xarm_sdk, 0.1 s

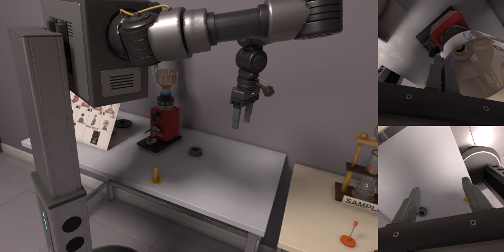R 401 -331 347, 0 0 -100, -98 -17 0, 67. L 456 271 369, 5 -3 -100, 81 -58 6, 3. Base. Camera -289 -832 703, 61 67 -42, 76 -65 6
right.set_servo_cartesian([401.0, -330.5, 347.3, -180.0, 0.0, -80.0])
right.set_gripper_position(519)
left.set_servo_cartesian([456.4, 270.6, 369.1, 176.6, -0.4, 54.7])
left.set_gripper_position(21)
base.move(0.0, 0.0, 0.0)

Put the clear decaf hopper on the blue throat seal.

right.set_servo_cartesian([401.0, -330.3, 347.3, -180.0, 0.0, -80.0])
left.set_servo_cartesian([456.6, 270.5, 363.0, 176.5, -0.5, 54.7])
left.set_gripper_position(0)
base.move(0.1, 0.0, 0.0)
